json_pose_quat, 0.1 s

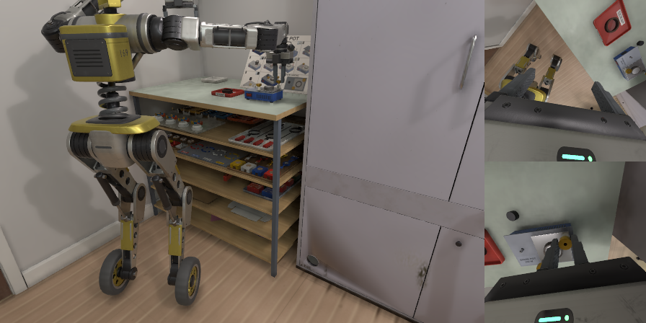R 406 -546 939, 0 0 -100, -35 -94 0, 24. L 321 -142 1166, 0 0 -100, 20 -98 0, 110. Base. Camera -974 -631 1156, 90 17 -41, 18 -98 -3
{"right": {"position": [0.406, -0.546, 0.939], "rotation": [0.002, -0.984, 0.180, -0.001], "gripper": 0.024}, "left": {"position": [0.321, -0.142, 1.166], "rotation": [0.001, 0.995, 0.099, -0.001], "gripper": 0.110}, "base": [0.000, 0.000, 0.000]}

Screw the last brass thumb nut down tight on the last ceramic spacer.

{"right": {"position": [0.407, -0.546, 0.933], "gripper": 0.000}, "left": {"position": [0.320, -0.142, 1.166]}}
